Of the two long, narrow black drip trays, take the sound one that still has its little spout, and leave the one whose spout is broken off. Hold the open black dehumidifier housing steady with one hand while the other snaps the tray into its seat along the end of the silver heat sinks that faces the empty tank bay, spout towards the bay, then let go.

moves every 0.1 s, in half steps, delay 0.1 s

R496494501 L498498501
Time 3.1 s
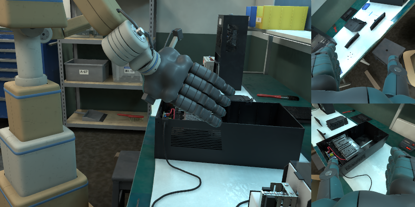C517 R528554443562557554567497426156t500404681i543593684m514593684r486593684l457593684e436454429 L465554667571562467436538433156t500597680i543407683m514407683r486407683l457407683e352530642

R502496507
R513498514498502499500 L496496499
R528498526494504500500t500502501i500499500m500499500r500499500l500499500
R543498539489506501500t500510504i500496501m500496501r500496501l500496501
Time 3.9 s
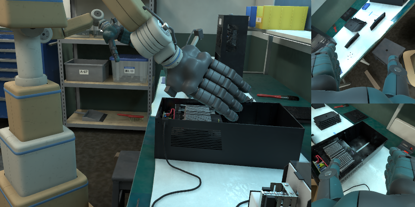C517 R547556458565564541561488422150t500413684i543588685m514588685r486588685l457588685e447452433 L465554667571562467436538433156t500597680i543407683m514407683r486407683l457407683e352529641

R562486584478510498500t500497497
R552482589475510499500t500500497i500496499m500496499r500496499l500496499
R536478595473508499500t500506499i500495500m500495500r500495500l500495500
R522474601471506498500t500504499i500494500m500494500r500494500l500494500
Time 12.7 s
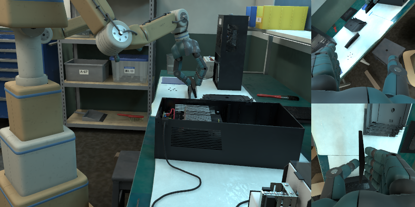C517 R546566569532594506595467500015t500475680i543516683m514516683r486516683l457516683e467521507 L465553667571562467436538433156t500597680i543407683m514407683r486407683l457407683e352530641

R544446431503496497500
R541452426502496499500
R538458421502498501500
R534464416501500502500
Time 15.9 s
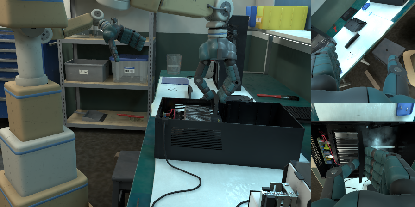C517 R554565491507600496599493491015t500475680i543516683m514516683r486516683l457516683e473486461 L465553667571562467436538433156t500597680i543407683m514407683r486407683l457407683e352530641

R495530505
R493530502
R496522499498500499500
R496512499
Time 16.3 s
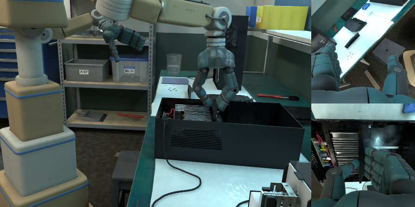C517 R554572492506600493599493492015t500475680i543516683m514516683r486516683l457516683e473492465 L465553667571562467436538433156t500597680i543407683m514407683r486407683l457407683e352530641

R496504501
hold
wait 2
R498496499
hold
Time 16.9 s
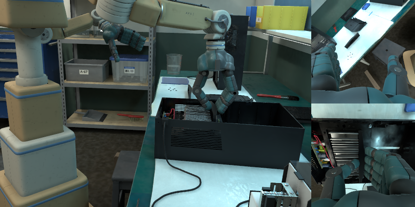C517 R554573492506600492599493492015t500475680i543516683m514516683r486516683l457516683e473493466 L465554667571562467436538433156t500597680i543407683m514407683r486407683l457407683e352530641

R500498500
R498498499
R496498499
R496498499
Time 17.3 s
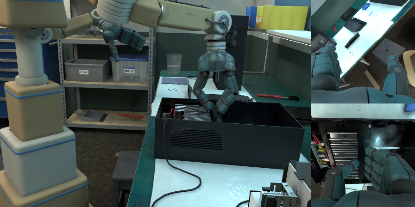C517 R554574492506600492599493491015t500475680i543516683m514516683r486516683l457516683e473493466 L465554667571562467436538433156t500597680i543407683m514407683r486407683l457407683e352530641

R496500501
R498500501
hold
R496498499
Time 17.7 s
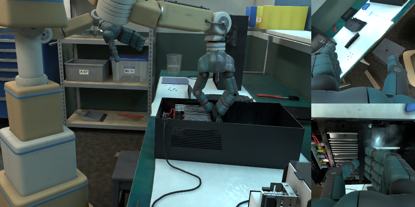C517 R554574492506599492599493492015t500475680i543516683m514516683r486516683l457516683e473494467 L465553667571562467436538433156t500597680i543407683m514407683r486407683l457407683e352530641

R496498499
R496500501
hold
R496498499
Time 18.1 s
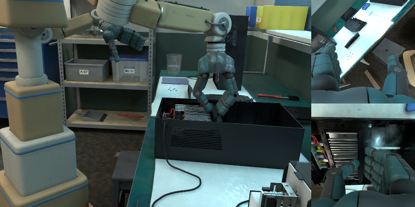C517 R554575492506600492599493492015t500475680i543516683m514516683r486516683l457516683e473494467 L465553667571562467436538433156t500597680i543407683m514407683r486407683l457407683e352530641

R496496501
hold
R498496499
hold
hold
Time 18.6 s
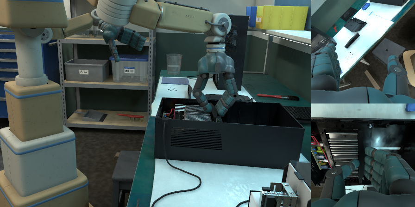C517 R554575492506600492599493492015t500475680i543516683m514516683r486516683l457516683e473494467 L465554667571562467436538433156t500597680i543407683m514407683r486407683l457407683e352530641

hold
R497494503
R498494506
R498496506
Rt500506498m500498500r500498500
Rt500502500i500499500m500499500r500499500l500499500
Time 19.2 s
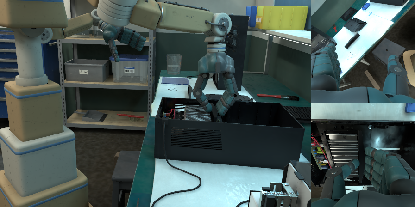C517 R555575493506600492599493491015t500475680i543516683m514516683r486516683l457516683e473495468 L465554667571562467436538433156t500597680i543407683m514407683r486407683l457407683e352530641

Rt500499500i500501500m500501500r500501500l500501500
Rt500498500i500501500m500501500r500501500l500501500
Ri500502500m500502500r500502500l500502500
hold
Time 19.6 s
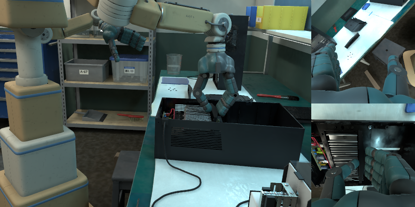C517 R555575493506600492599493492018t500473680i543517684m514517684r486517684l457517684e473495468 L465553667571562467436538433156t500597680i543407683m514407683r486407683l457407683e352530641

R498494499
R498486499
R496476501i500503500m500503500r500503500l500503500
R496464501t500501500
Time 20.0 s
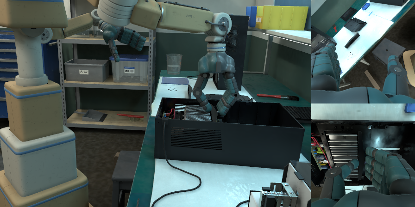C517 R555574493506599492599493491020t500473680i543518684m514518684r486518684l457518684e474494467 L465554667571562467436538433156t500597680i543407683m514407683r486407683l457407683e352530641

R496456501t500502500i500503500m500503500r500503500l500503500
R499460504499492498500
R499472512497484497500t500501500i500502500m500502500r500502500l500502500
R502484517494474498500
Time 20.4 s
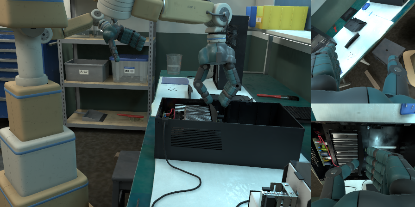C517 R555567494508599492600492496022t500474680i543521684m514521684r486521684l457521684e474490464 L465553667571562467436538433156t500597680i543407683m514407683r486407683l457407683e352530641

R502490521494466498500t500499500i500502500m500502500r500502500l500502500
R502496523492464498500
R504494524493464496500
R504494524493464496500t500499500i500501500m500501500r500501500l500501500
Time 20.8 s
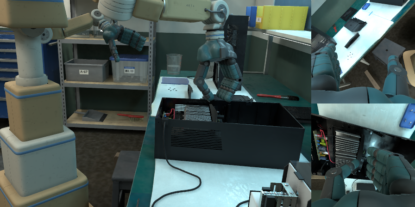C517 R556565498512599489597491520024t500474680i543523684m514523684r486523684l457523684e474492467 L465554667571562467436538433156t500597680i543407683m514407683r486407683l457407683e352530641

R502494523493464496500t500498500i500501500m500501500r500501500l500501500
R502494523495464496500
R502496523495464496500i500502500m500502500r500502500l500502500
R502496523493464496500
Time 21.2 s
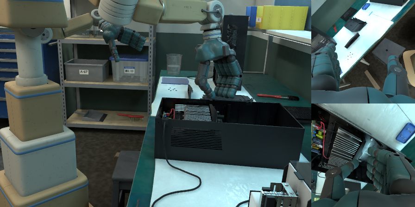C517 R558565504518598489588490547026t500472680i543524684m514524684r486524684l457524684e474495468 L465553667571562467436538433156t500597680i543407683m514407683r486407683l457407683e352530641

R502496521493466496500t500499500
R502494521492464498500t500499500
R502494523492464498500t500498500i500501500m500501500r500501500l500501500
R504494524495464496500
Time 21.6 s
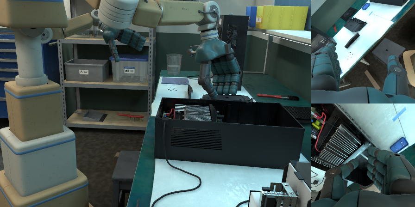C517 R559565508523597488571492570028t500471680i543526684m514526684r486526684l457526684e473498470 L465554667571562467436538433156t500597680i543407683m514407683r486407683l457407683e352530641

R504494522495464496500t500498500i500502500m500502500r500502500l500502500
R502494521493464496500
R502494523493466496500t500498500
R502494523495466496500t500499500
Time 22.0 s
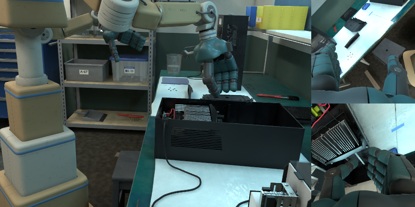C517 R560565514528595491549494587032t500470680i543527684m514527684r486527684l457527684e473500472 L465553667571562467436538433156t500597680i543407683m514407683r486407683l457407683e352530641

R502494521495464496500t500498500i500501500m500501500r500501500l500501500
R502496521493464496500t500499500
R502496521493466496500t500499500i500501500m500501500r500501500l500501500
R503500519495468496500t500499500
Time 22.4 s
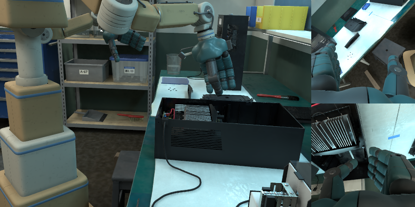C517 R562565518533594494524498597034t500468680i543528684m514528684r486528684l457528684e472501473 L465553667571562467436538433156t500597680i543407683m514407683r486407683l457407683e352530641

R502506515497474497500
R500512508498484499500
R497512503498494499500
hold
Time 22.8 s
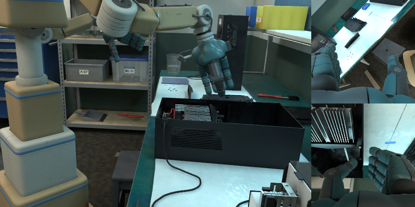C517 R563567521534594497508500600035t500468680i543529684m514529684r486529684l457529684e472503475 L465553667571562467436538433156t500597680i543407683m514407683r486407683l457407683e352530641

R496498499
R496496499
hold
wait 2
R498506499
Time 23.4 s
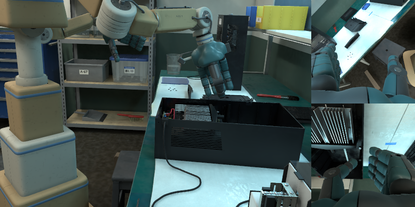C517 R563568521535594497508501600035t500468680i543529684m514529684r486529684l457529684e471504475 L465553667571562467436538433156t500597680i543407683m514407683r486407683l457407683e352530641

R501516498t500501500i500499500m500499500r500499500l500499500
R501526496502500501500t500502500
R501532498t500503500i500497500m500497500r500497500l500497500
R499534498t500504499i500497499m500497499r500497499l500497499
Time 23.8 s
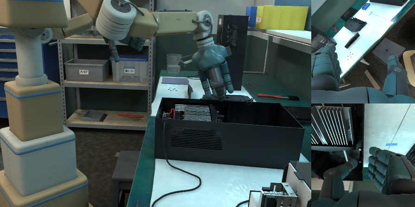C517 R563573521534594497508500600034t500469680i543528684m514528684r486528684l457528684e470506477 L465554667571562467436538433156t500597680i543407683m514407683r486407683l457407683e352530641

R498528499t500511497i500494498m500494498r500494498l500494498
R496520501t500502499i500498499m500498499r500498499l500498499
R496512501t500508497i500496499m500496499r500496499l500496499
R496504499t500498501i500501501m500501501r500501501l500501501
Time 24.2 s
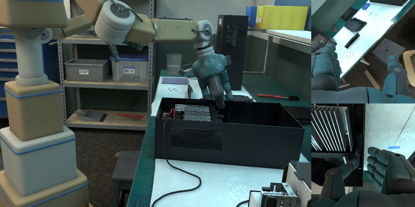C517 R564579521534594497508500600024t500474679i543524683m514524683r486524683l457524683e469509479 L465553667571562467436538433156t500597680i543407683m514407683r486407683l457407683e352530641

Rt500504499i500499500m500499500r500499500l500499500
Rt500497502i500501501m500501501r500501501l500501501
Rt500499501i500498500m500498500r500498500l500498500
Rt500501501i500496500m500496500r500496500l500496500
Rt500503501
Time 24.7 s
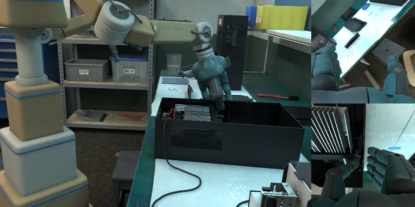C517 R563580521534594497508500600023t500474680i543523683m514523683r486523683l457523683e469509479 L465554667571562467436538433156t500597680i543407683m514407683r486407683l457407683e352530641

Ri500496500m500496500r500496500l500496500
Rt500504500i500496500m500496500r500496500l500496500
Rt500504500i500496500m500496500r500496500l500496500
Rt500505500i500496500m500496500r500496500l500496500
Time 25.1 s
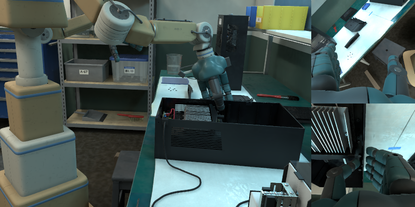C517 R563580521534594497508500600015t500477680i543518683m514518683r486518683l457518683e469509479 L465554667571562467436538433156t500597680i543407683m514407683r486407683l457407683e352530641

Ri500496500m500496500r500496500l500496500
Rt500504500i500496500m500496500r500496500l500496500
Rt500504500i500496500m500496500r500496500l500496500
Rt500504500i500496500m500496500r500496500l500496500
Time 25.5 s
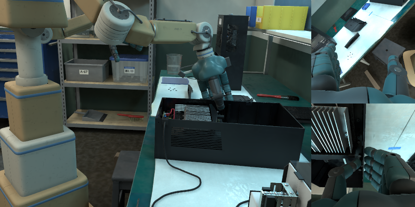C517 R563580521534594497508500600006t500482680i543514683m514514683r486514683l457514683e469509479 L465553667571562467436538433156t500597680i543407683m514407683r486407683l457407683e352530641

Rt500504500i500496500m500496500r500496500l500501500
Rt500504500i500499500m500501500r500501500
Rt500504500i500501500
Rt500504498i500498499m500498499r500498499l500498499
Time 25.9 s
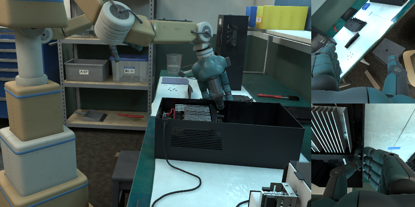C517 R563580521534594498508500600001t500485680i543512683m514512683r486512683l457512683e469509479 L465553667571562467436538433156t500597680i543407683m514407683r486407683l457407683e352530641

Rt500514493i500491497m500491497r500491497l500491497
Rt500523487i500487495m500486495r500486495l500486495
Rt500525486i500487495m500486495r500486495l500486495
R496494499
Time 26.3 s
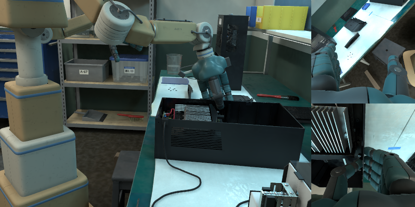C517 R563580521534594498508499600000t500488679i543510683m514510683r486510683l457510683e469509479 L465554667571562467436538433156t500597680i543407683m514407683r486407683l457407683e352530641

hold
hold
R493494504 L499500496503500497500
R485494508498504499500 L504506493507502496500
R476494518500508500500 L512514487514504494500
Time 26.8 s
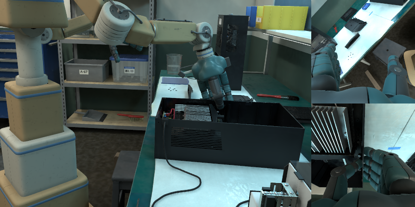C517 R563580521534594497509500600000t500487679i543510683m514510683r486510683l457510683e469510479 L466555666572562468436540435156t500597680i543407683m514407683r486407683l457407683e352530639

R468494526500510500500 L517518482520506489500
R459492536500512500500 L519524478525508486500
R452492545502516501500 L521526477527512485500
R451492549502520501500 L521526477527514487500
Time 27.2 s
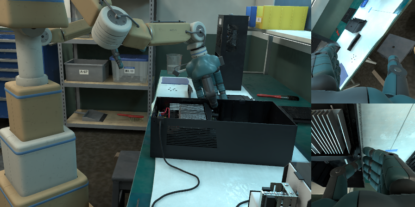C517 R556580527534594494513501599000t500486679i543510683m514510683r486510683l457510683e465514482 L471560662575560474437557448156t500597680i543407683m514407683r486407683l457407683e354533630

R451492549502522501500 L518528480526516489500
R451492551504522501500 L517526482526520489500
R453492549504522499500 L517524482524524490500
R459490551502520499500 L515522483522526489500
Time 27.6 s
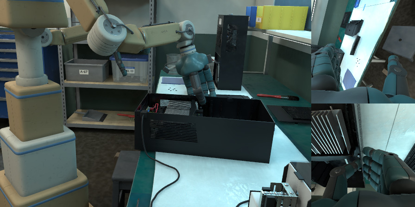C517 R547580536533594491523501597000t500486680i543510683m514510683r486510683l457510683e461520488 L476566657577559474436570470156t500597680i543407683m514407683r486407683l457407683e357533626

R467490553502518499500 L513522483519526491500
R478490558504516499500 L513522483517528492500
R485490560 L513522483517530492500
R494492565502510499500 L511522482515530492500
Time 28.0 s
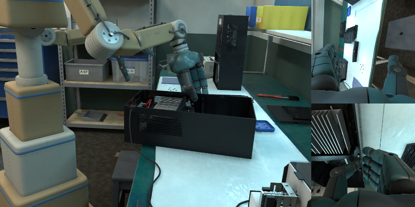C517 R542580547532594489528502596000t500486680i543510683m514510683r486510683l457510683e459525498 L479572653574558465437577495156t500597680i543407683m514407683r486407683l457407683e362531628

R500492566502510499500 L512518480512530493500
R501490571 L511518476512532493500
R504490569 L512516472510532493500
R505490570 L510516465510532493500
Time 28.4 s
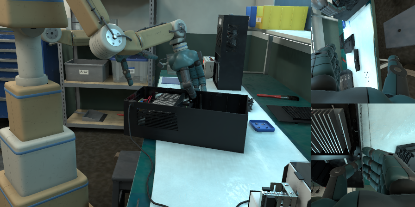C517 R543580558532594488530502595000t500486680i543509683m514509683r486509683l457509683e459526508 L482576649568558455442580514156t500597680i543407683m514407683r486407683l457407683e367529631

R504490569 L509514459510532493500
R504490569 L510514451508534494500
R504490569 L509512444508534494500
R503490571 L507512436508532494500
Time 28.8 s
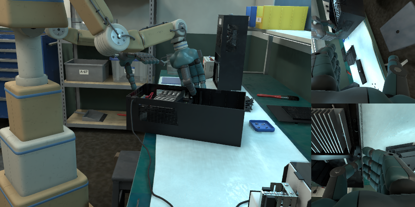C517 R544580572532594488530502595000t500486680i543509683m514509683r486509683l457509683e462525523 L485581637557557441455582536156t500597680i543407683m514407683r486407683l457407683e377523634

R504492569 L505514431505532495500
R504492569 L507514431505528495500
R502492567 L506516440505524497500
R501492563 L508518450502516499500
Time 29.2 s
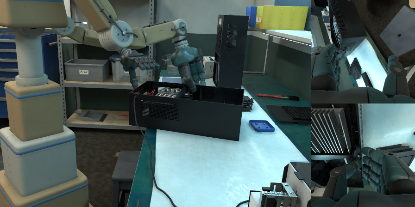C517 R546580584532594488530502595000t500486680i543509683m514509683r486509683l457509683e464522535 L487585622546558433467581548156t500597680i543407683m514407683r486407683l457407683e386519631

R501492550 L508516465502510501500
R498492539 L503512476
R498492529504504499500 L499504487
R497494520504498499500 L497500495
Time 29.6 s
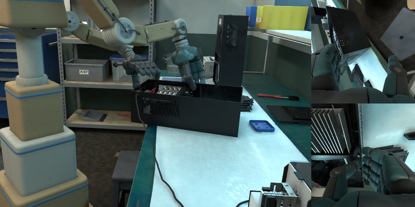C517 R547580591532594488530502595000t500486680i543509683m514509683r486509683l457509683e465520541 L489589617542559431469581550156t500597680i543407683m514407683r486407683l457407683e391515631

R496496513504492499500
R495498509502494499500m500490495r500491495l500490495
hold
hold
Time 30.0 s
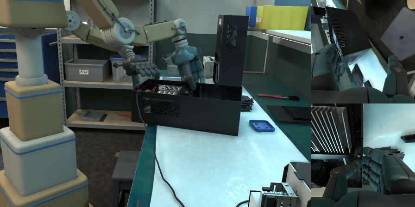C517 R547580592533594490525501597000t500486679i543509683m514509683r486509683l457509683e464520540 L489589616542559431469581550156t500597680i543407683m514407683r486407683l457407683e391514632

hold
hold
hold
hold
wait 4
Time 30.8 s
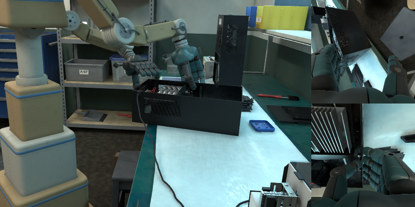C517 R547580592533594490525501597000t500486679i543509683m514509683r486509683l457509683e464520540 L489589616542559431468581550156t500597680i543407683m514407683r486407683l457407683e391514631

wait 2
L495494496
L497500489501500498500
L497504481499498498500
L498506477
L500506479501498498500
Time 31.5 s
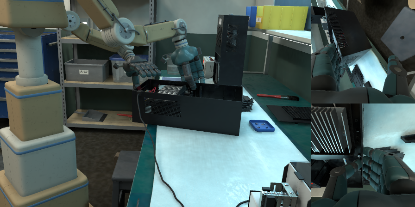C517 R547580592533594490525501597000t500486679i543509683m514509683r486509683l457509683e464520540 L489591614543558431469581549156t500597680i543407683m514407683r486407683l457407683e392515630

L498508485
L495510495
L494504500
L493500502
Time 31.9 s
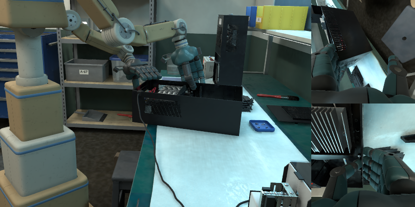C517 R547580592533594490525501597000t500486679i543509683m514509683r486509683l457509683e464520540 L490594611544558432469581549156t500597680i543406683m514406683r486406683l457406683e394512631

hold
hold
Li500502501r500502501
Ri500489495m500489495r500491496
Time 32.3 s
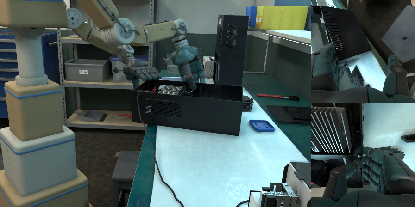C517 R547580592533594490525501597000t500486679i543509683m514509683r486509683l457509683e464520540 L490594611544558431470582549156t500597680i543405683m514405683r486405683l457405683e395512631

Li500503501r500503501
hold
Lr500504502
Li500504502
R496496499500500500500 Lr500504502
Lr500505502
Li500505502
Li500503501
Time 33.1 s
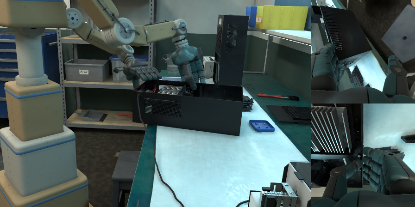C517 R547580592533594490524501597000t500486679i543509683m514509683r486509683l457509683e464520540 L490594612544558431470582549156t500597680i543405683m514405683r486405683l457405683e395512631

R496496499500500500500 Li500502501
Lr500506502
hold
hold
Rt500524488l500491496 Lm500502500
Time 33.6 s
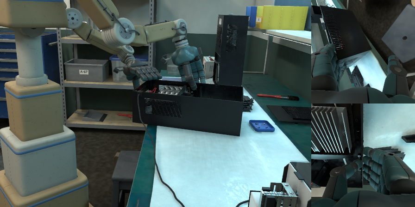C517 R547580591533594491524501597000t500486679i543509683m514509683r486509683l457509683e464520539 L490594611544558431470582549156t500597680i543405683m514405683r486405683l457405683e395512631

Rt500512495i500495498m500495498r500496498l500496498 Lm500502501
Rt500499500i500501500m500501500r500501500l500501500 Lm500503501r500507502
hold
Rt500499500i500502500m500502500r500502500l500502500
Rt500499500i500502500m500502500r500502500l500502500
Rt500498500i500504500m500504500r500504500l500504500 Lm500503501
